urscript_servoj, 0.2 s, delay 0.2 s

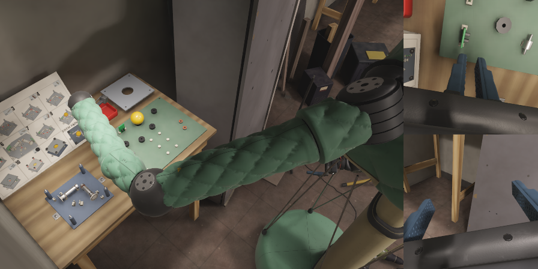R joints -44 21 -20 101 164 -29 -7, 243 -120 693, 80 58 -14, 59 -73 34, 110. L joints 53 58 -63 73 84 -77 104, 823 585 951, 1 -18 -98, -100 -8 0, 14. Torso joints 891. Base. Camera -17 894 1983, 44 -45 -78, -69 -72 3
servoj([-0.7701, 0.3603, -0.3437, 1.7676, 2.8608, -0.5132, -0.1231]) # right
rq_move(0) # right
servoj([0.9207, 1.0107, -1.0971, 1.2670, 1.4620, -1.3373, 1.8146]) # left
rq_move(223) # left
set_torso([0.891])
set_base([0.000, 0.000, 0.0000])

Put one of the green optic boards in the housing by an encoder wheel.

servoj([-0.7710, 0.3594, -0.3437, 1.7673, 2.8601, -0.5145, -0.1248]) # right
servoj([0.9304, 0.9623, -1.1192, 1.2222, 1.4697, -1.3104, 1.8119]) # left
set_base([0.000, 0.000, 0.0001])
